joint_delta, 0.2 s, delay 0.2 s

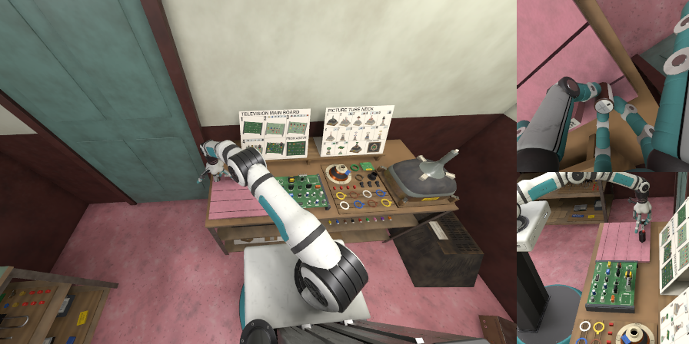R joints -33 74 51 0 55 33, 655 382 45, 0 0 -100, 100 0 0, 19, tips 0 -18 146, 112 -36 130, 11 15 147, -10 14 146, -111 -36 131. Torso joints 671. Base. Camera 18 184 909, 61 -5 -79, -8 -100 0

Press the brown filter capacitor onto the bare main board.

R502471526500503498484t500525485i490503509m486480486r512483488l509503508
